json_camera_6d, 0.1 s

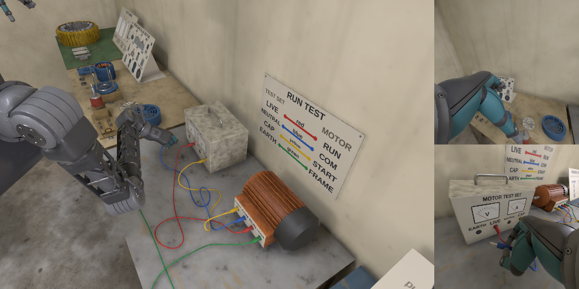R -210 -8 1188, 16 40 90, 94 22 -27, 2, tips 18 34 106, 19 57 108, 7 45 62, -10 43 56. L -751 -515 1033, 51 61 61, -24 78 -58, 96, tips 15 12 123, 21 -106 124, 4 -106 125, -13 -107 122. Base. Camera 840, 0 -76 -65
{"right": {"position": [-0.210, -0.008, 1.188], "rotation": [0.306, -0.890, 0.339, 0.938, 0.221, -0.266], "gripper": 0.002, "thumb": [0.018, 0.034, 0.106], "index": [0.019, 0.057, 0.108], "middle": [0.007, 0.045, 0.062], "ring": [-0.010, 0.043, 0.056]}, "left": {"position": [-0.751, -0.515, 1.033], "rotation": [0.827, -0.146, -0.543, -0.241, 0.780, -0.578], "gripper": 0.096, "thumb": [0.015, 0.012, 0.123], "index": [0.021, -0.106, 0.124], "middle": [0.004, -0.106, 0.125], "ring": [-0.013, -0.107, 0.122]}, "base": [0.000, 0.000, 0.000]}

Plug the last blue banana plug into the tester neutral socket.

{"right": {"position": [-0.202, 0.005, 1.177], "rotation": [0.446, -0.847, 0.289, 0.864, 0.323, -0.386], "gripper": 0.000, "thumb": [0.019, 0.040, 0.104], "index": [0.020, 0.051, 0.106], "middle": [0.007, 0.045, 0.062], "ring": [-0.010, 0.043, 0.055]}, "left": {"position": [-0.751, -0.515, 1.033], "rotation": [0.827, -0.146, -0.542, -0.241, 0.779, -0.578], "gripper": 0.096, "thumb": [0.015, 0.012, 0.123], "index": [0.021, -0.106, 0.124], "middle": [0.004, -0.106, 0.125], "ring": [-0.013, -0.107, 0.122]}, "base": [0.000, 0.000, 0.000]}
